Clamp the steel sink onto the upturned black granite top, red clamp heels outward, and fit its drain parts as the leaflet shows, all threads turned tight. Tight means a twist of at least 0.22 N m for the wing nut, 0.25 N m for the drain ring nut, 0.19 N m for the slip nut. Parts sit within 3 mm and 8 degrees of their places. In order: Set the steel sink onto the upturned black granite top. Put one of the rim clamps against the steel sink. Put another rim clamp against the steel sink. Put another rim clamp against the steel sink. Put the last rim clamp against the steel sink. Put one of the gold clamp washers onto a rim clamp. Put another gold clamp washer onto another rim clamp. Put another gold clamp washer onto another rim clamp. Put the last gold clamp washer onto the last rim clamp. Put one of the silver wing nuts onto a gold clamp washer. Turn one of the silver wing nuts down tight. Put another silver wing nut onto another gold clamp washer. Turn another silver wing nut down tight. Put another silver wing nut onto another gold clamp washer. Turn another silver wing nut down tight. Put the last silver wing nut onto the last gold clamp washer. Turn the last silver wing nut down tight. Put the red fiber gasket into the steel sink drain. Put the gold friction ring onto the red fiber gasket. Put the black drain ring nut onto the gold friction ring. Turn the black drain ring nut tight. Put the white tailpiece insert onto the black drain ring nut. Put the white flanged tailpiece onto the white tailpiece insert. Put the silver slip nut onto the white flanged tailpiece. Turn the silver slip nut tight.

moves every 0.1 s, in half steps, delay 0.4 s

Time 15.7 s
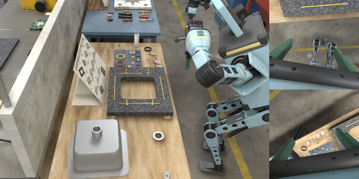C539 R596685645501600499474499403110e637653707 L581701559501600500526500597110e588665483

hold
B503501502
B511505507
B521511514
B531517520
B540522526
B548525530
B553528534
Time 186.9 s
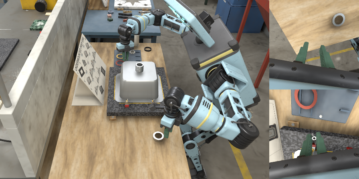C539 R492745626503600494594500534012e546690686 L544725448500600500550500587031e614695424

R503518490498502500500
R500516502
hold
hold
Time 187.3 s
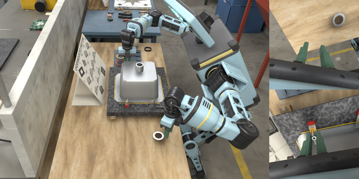C539 R495743607500600494600500504012e540687676 L544724447500600500550500587031e614695424

hold
R498502502
R496504504
R494506504
R492506505
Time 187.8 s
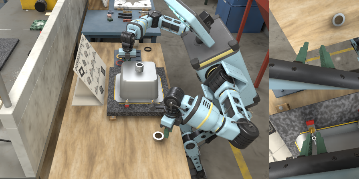C539 R495746607500600493600500503012e539688675 L544725448500600500550500587031e614695424

R494508503
R498510502
R500510500
R500508500
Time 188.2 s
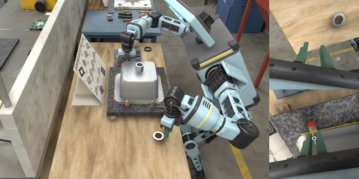C539 R494747608500600493600500503012e539688675 L544725448500600500550500587031e614695424

R500508500
R500510500
R500510500
R500508500
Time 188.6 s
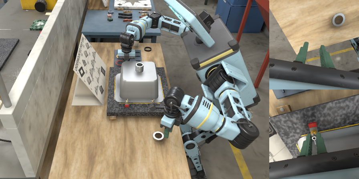C539 R494749608500600493600500503012e539689675 L544725448500600500550500587031e614695424

R500508500
R500508500
R500508500
hold
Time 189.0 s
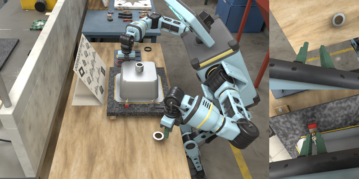C539 R494751608500600493600500503012e539690675 L544725448500600500550500587031e614695424

hold
R500502500500500500530
hold
hold
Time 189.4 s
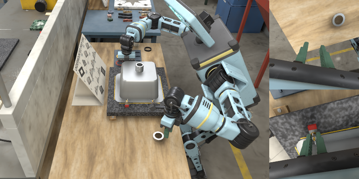C539 R494752608500600493600500503012e539691675 L544725448500600500550500587031e614695424

hold
R498498496498500500500
R484498479484500499500
R471498462474500500500
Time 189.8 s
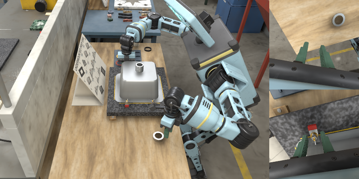C539 R494753608501600493600500503040e539691675 L544725448500600500550500587031e614695424

R464500473480500500500
R463500491
R468500503
R477500514
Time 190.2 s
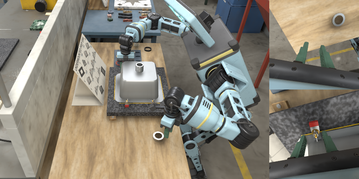C539 R492752605501599485600500503042e539692675 L544725448500600500550500587031e614695424

R487500535
R496500552
R504500548
R512500527
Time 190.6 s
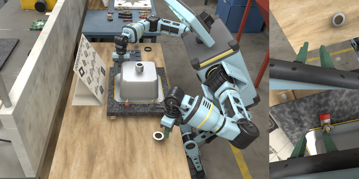C539 R485752603501598479600500503043e537695672 L544725448500600500550500587031e614695424

R525500510
R536500503
R534500497
R523500488
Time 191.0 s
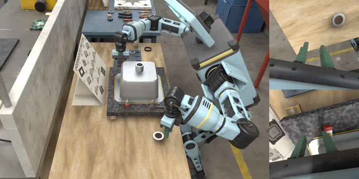C539 R484752612501598479600500503042e540695677 L544724448500600500550500587031e614695424

R509500463e486492479
R501500446
R496498452
R488498475
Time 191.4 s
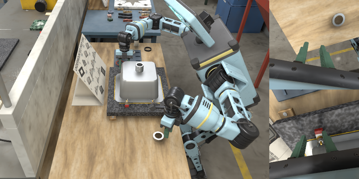C539 R491752612500598479600500503042e542695681 L544724448500600500550500587031e614695424

R475500492
R464500497
R468500505
R477500514
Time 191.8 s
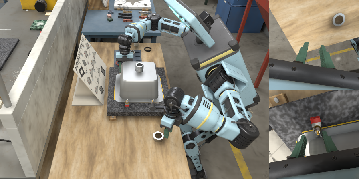C539 R491752603501598480600500503043e539694676 L544725447500600500550500587031e614695424

R487500537
R497500554
R504500548
R512502527
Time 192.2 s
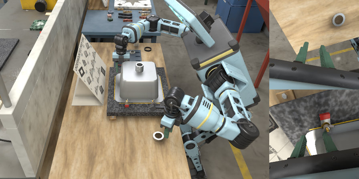C539 R485752603501598479600499503043e537694672 L544725448500600500550500587031e614695424

R525500510
R536500501
R532500495
R521500486
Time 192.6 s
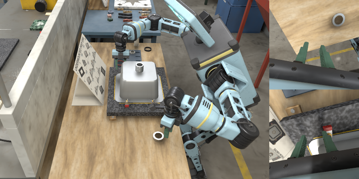C539 R484752612501598479600500503042e540695677 L544724448500600500550500587031e614695424

R511500465
R503500446
R496498452
R488498473
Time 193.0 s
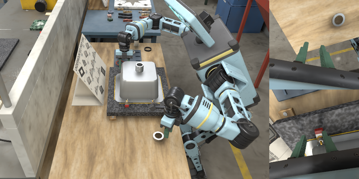C539 R490752612500598479600500503042e542695681 L544724448500600500550500587031e614695424

R475500490e488494479
R464500497
R468500505
R477500516
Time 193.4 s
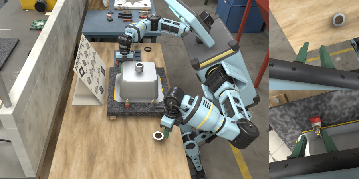C539 R491752603501598480600500503043e539695676 L544725447500600500550500587031e614695424

R489500537
R496500552
R504502546
R512502527
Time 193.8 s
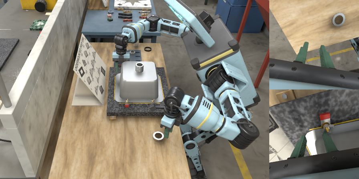C539 R485752603501598479600500503043e537694672 L544725447500600500550500587031e614695424

R525500510
R536500503
R534500495
R521498486
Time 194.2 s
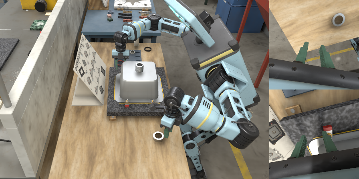C539 R484752612501598479600500503042e540695677 L544724448500600500550500587031e614695424

R509498463
R503500446
R496500452
R488500473
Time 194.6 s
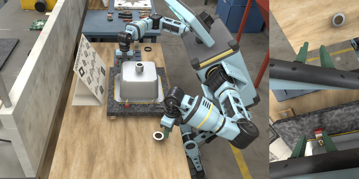C539 R491752612500598479600500503042e542694681 L544724448500600500550500587031e614695424

R475500490
R466500499
R468500507
R477500514
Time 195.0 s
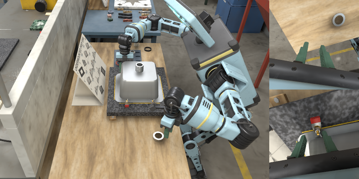C539 R491752604501598479600500503043e539694676 L544725447500600500550500587031e614695424

R487500535
R496500552
R504500548e517492529
R514502527
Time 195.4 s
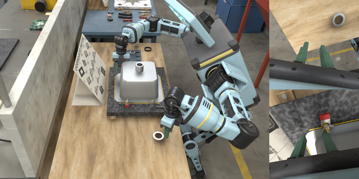C539 R485752603501598479600500503043e537695672 L544725448500600500550500587031e614695424

R527500510
R536502503
R532500495
R521500486
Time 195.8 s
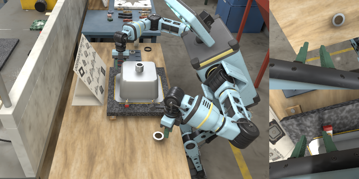C539 R484752612501598479600500503042e540695677 L544724448500600500550500587031e614695424

R509498463
R503498446
R494498450
R485500471
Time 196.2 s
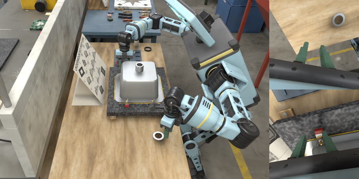C539 R491752612500598479600500503042e542694681 L544725448500600500550500587031e615695424

R481500490
R476500500
R469500509
R463500515
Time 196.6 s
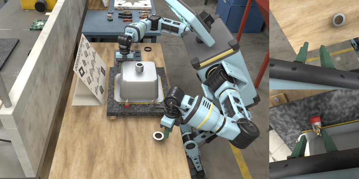C539 R491752603501598480600500503043e539694676 L544725447500600500550500587031e615695424

R467500517
hold
hold
hold
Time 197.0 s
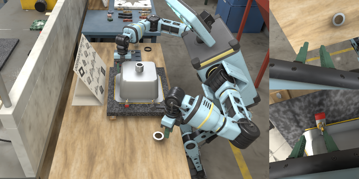C539 R488752602503598479600498504047e537695673 L545724447500600500550500587031e615695424

R489500507503500508504
R500496500
R500478500500498502500
R495458506500496496539
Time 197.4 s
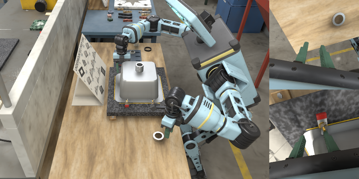C539 R487752602504598478600497503048e537695672 L545724447500600500550500587031e615695424

R489460539504488498500
R487478577508478501500
R487504605514466503500
R484518616517458507500e523498538
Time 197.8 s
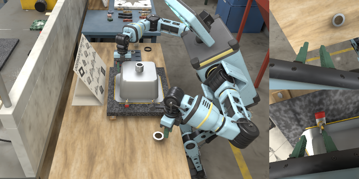C539 R488750602503598479600498504043e537694673 L544725448500600500550500587031e614695424

R482530618517456509500e526502540
R482536616517458509500e525504536
R485538604515468507500
R487538585508476505500
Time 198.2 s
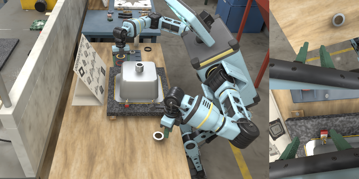C539 R485747620505599487597498523082e540692677 L544725448500600500550500587031e614695424

R491534559504486502500
R493520533
R497508514
hold
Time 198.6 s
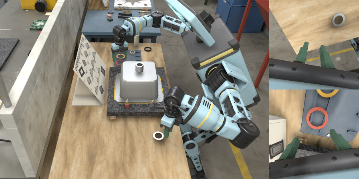C539 R481754644501600499587500549082e546693685 L544725448500600500550500587031e615695424

hold
hold
R500500498500498500500
R500504498500488500500
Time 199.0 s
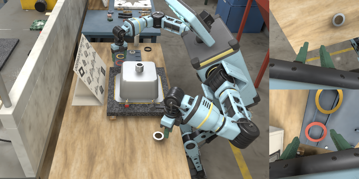C539 R480758651500600500585500553082e548695688 L544725448500600500550500587031e615695424

R502508500502478500500
R504510500502474500500
R504510498500472500500
R502510500500472500500
R502510500500474500500
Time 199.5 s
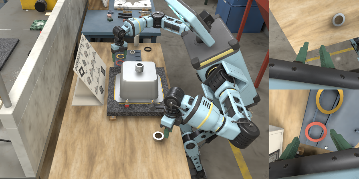C539 R480759650500600500583500556082e548695688 L544725448500600500550500587031e615695424

R504508500500474500500
R504508500500472500500
R502510500500472500500
R502510500500476500500
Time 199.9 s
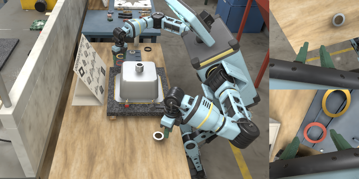C539 R481761650500600501570499572082e548696688 L544725448500600500550500587031e615695424

R502510500500486500500
R502510498500494500500
R500510500
R500510500
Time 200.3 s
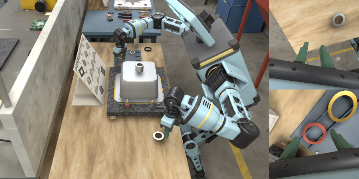C539 R481763650500600501553499585082e548697688 L544725448500600500550500587031e615695424

R500510500
R500500500
hold
hold
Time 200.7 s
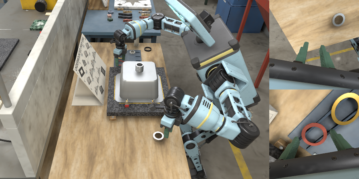C539 R482765650500600501547499588082e548698688 L544725448500600500550500587031e615695424

hold
hold
hold
hold
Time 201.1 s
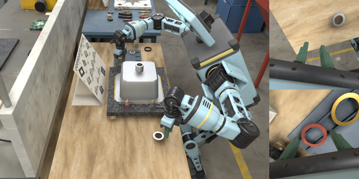C539 R482766650500600500547500588082e548699689 L544725448500600500550500587031e615695424

hold
R500502500500500500493
hold
R500502500500500500493
R500502500500500500493
hold
R500500502500500500493
hold
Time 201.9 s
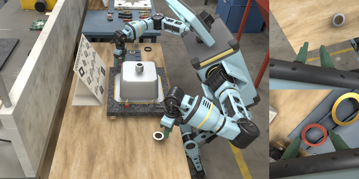C539 R482766650500600500547500588075e548699688 L544725448500600500550500587031e615695424

hold
hold
R500500498500500500493
hold
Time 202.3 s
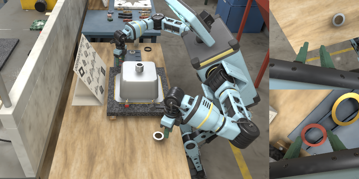C539 R482766650500600500547500588067e548699689 L544725448500600500550500587031e615695424

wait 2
R500488500
R502472498
R506458481
R515450463
